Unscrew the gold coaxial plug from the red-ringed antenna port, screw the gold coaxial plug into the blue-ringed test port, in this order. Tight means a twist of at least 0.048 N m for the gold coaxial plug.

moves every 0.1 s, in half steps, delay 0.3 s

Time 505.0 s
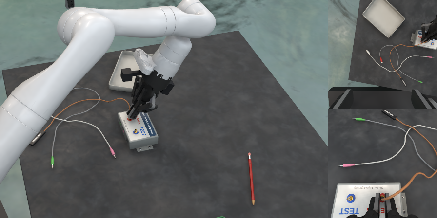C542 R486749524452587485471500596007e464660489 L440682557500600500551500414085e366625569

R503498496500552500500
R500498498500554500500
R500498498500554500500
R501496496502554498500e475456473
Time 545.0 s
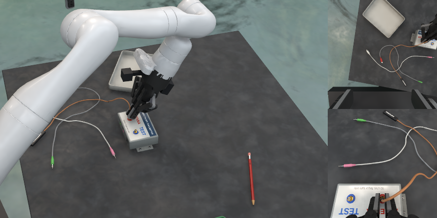C542 R486749524452586483467500594008e466662489 L440682557500600500551500414085e366625569

R500500500500506498500
R502500500500510500500
R502500500500516500500
R498500500500530500500e495478485
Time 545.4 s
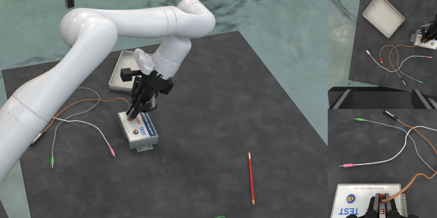C542 R486749524453587484469500595008e465661488 L440682557500600500551500414085e366625569

R498500500502546500500e490466476
R503500496500554500500e490460466
R501498496500554500500e488458465
R498498498502552500500
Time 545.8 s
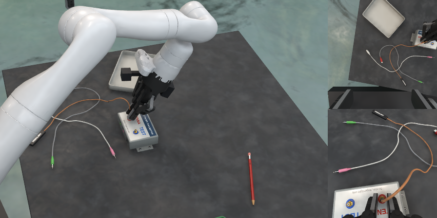C542 R486749524450587495491500600015e464657485 L440682557500600500551500414085e366625569

R500498498500554500500
R500500498500554500500
R498498498500552498500
R499498496500552498500
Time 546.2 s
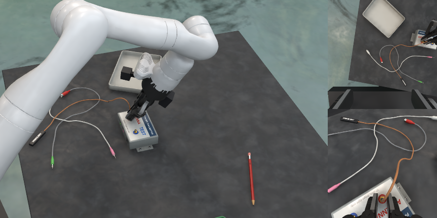C542 R486749523452586515531501595015e461648478 L440682557500600500551500414085e366625569

R498498498500552500500
R498500498500552500500
R498500498500552498500
R496498497500552498500
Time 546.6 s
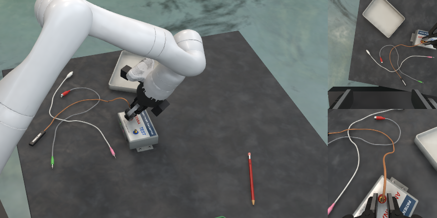C542 R486749523462586533566501575015e454639472 L440682557500600500551500414085e366625569

R498498498500554498500
R496498499500554500500
R496500499500552500500
R498500500500552498500
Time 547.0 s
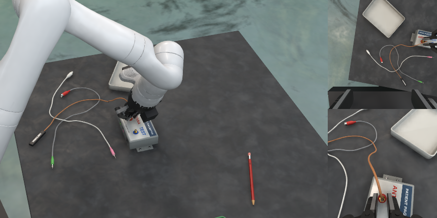C542 R485749522476587544588500548015e447633468 L440682557500600500551500414085e366625569

R498498500498552498492
R496498499498552500500
R496500501500548500500
R498500500500528498500
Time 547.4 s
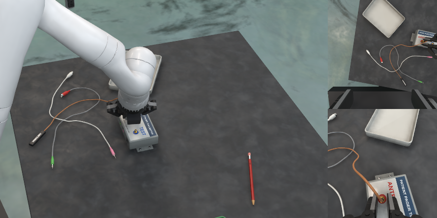C542 R485749522495586550600500509015e437626464 L440682557500600500551500414085e366625569

R500498500500502498500
R500500500500476500500
R502500500500458500497
R504500503500450500500
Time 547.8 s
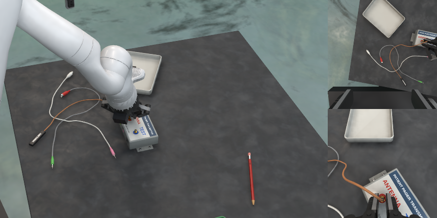C542 R484749522509586550598500482008e428622462 L440682557500600500551500414085e366625569

R504500503500446500500
R504500503500446498500
R502500502500446498500e543528521
R502500502502446498500
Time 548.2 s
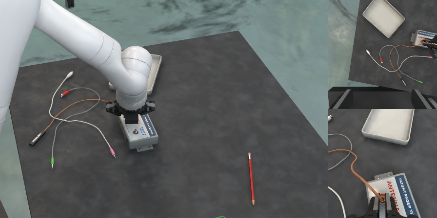C542 R485749522492587549599501514008e435625463 L440682557500600500551500414085e366625569

R502500502502448498500
R502500502502448498500
R502500502502446498500
R502500502502446498500
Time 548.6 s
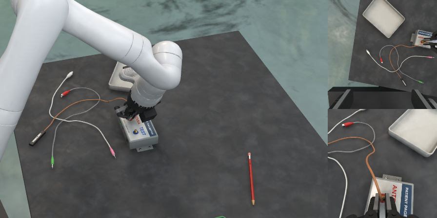C542 R485749522472586542585501553007e446632468 L441682557500600500551500414085e366625569

R502500502502448498500
R502500502502448498500
R502500502502448498500
R499500504502448498500
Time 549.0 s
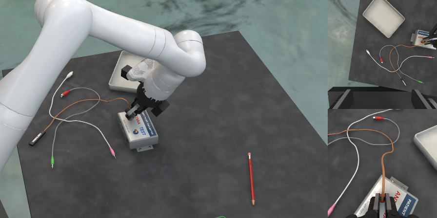C542 R486749523458586527556501583007e456640473 L441682557500600500551500414085e366625569

R499500504502446498500
R499500504502446498500
R500500502502448500500
R500500502502448500500
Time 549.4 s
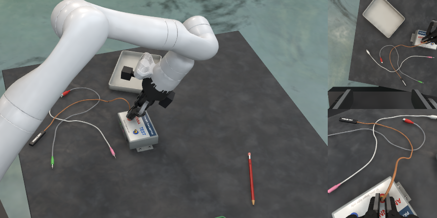C542 R486749524450586508517501598007e463650479 L441682557500600500551500414085e366625569

R500500502502450500500
R500500502500470498500
hold
R500500500502500500500
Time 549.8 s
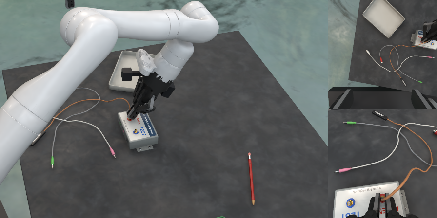C542 R486749524451586485472500596007e466661488 L440682557500600500551500414085e366625569

hold
R500500500500502500507
hold
R500500500500504500500
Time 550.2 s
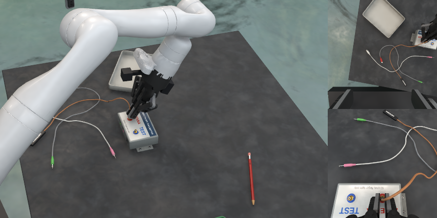C542 R486749524452586484468500595007e465661489 L440682557500600500551500414085e366625569

R500500500500510500500
R500500498500516500500
R500500498500530500500
R500500498502544500500
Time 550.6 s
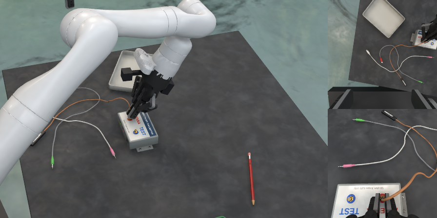C542 R486749524452586485472500596014e465661488 L440682557500600500551500414085e366625569

R500500498502552500500
R501500496500554500500e481458470
R498498498500552500500
R500498498500552498500
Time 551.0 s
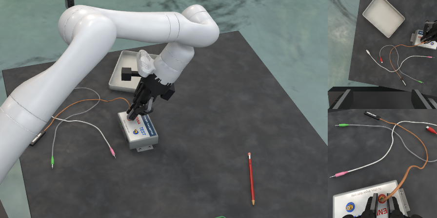C542 R486749524450586498496500600015e465657484 L440682557500600500551500414085e366625569

R501500496500554498500
R499498496500552500500
R498498498500552500500
R500498498500552498500
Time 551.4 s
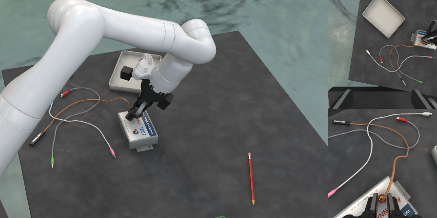C542 R486750523454587520541500591015e460645476 L441682557500600500551500414085e366625569

R498500498500552498500
R498498498500552500500
R496500497500552500500
R498498498500552498500
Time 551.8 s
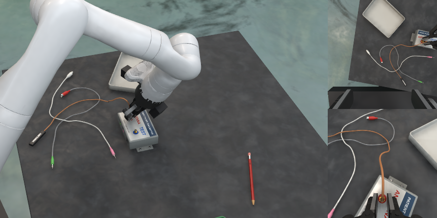C542 R486749523464587535570500572015e454639471 L440682557500600500551500414085e366625569

R496498499500552498500
R496498499500554500500
R496500501500552500500
R498500502498552498492
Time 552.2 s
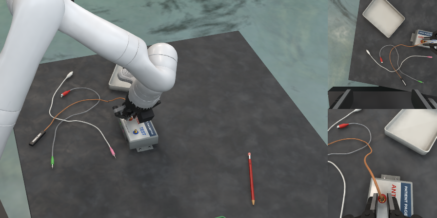C542 R485749522483586547594500534015e442629465 L440682557500600500551500414085e366625569

R498500500498552498500
R496498499500548500500
R498500498500528500500
R500498500500504498500
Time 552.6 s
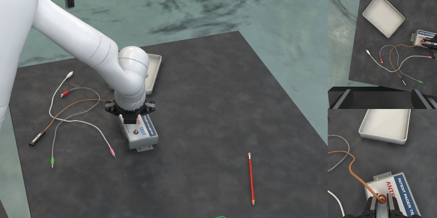C542 R485749523503587550600500494015e431624462 L440682557500600500551500414085e366625569

R500500500500478500500
R502500500500458500500
R504500501500448500500
R504500503500446500497
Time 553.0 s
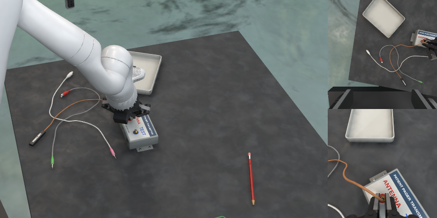C542 R484749522508586550599500485008e428622462 L440682557500600500551500414085e366625569

R502500502500446498504
R502500502503446496500
R502500502502446498500
R502500502500446498500e542534525
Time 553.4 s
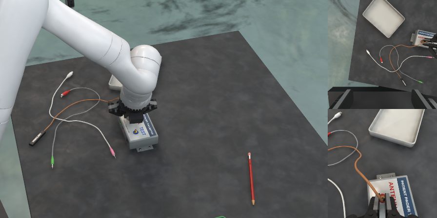C542 R485749522484587547596501529008e441628465 L441682557500600500551500414085e366625569

R502500502500448498500
R502500502502448498500
R502500502502446500500
R502500502502448500500
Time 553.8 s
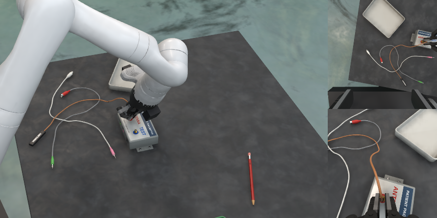C542 R486749523467587537575501566008e451636470 L440682557500600500551500414085e366625569

R502500502502448498500
R502500502502448498500
R502500502502446498500
R500500502502446498500
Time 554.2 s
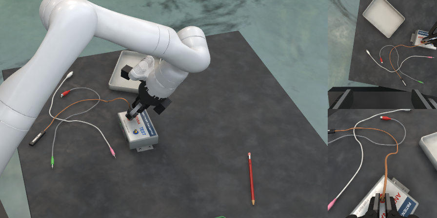C542 R486749523455586523547501588008e458643474 L441682557500600500551500414085e366625569

R500500502502448500500
R500502502502448500500
R500502502502446500500
R500502502500450500500
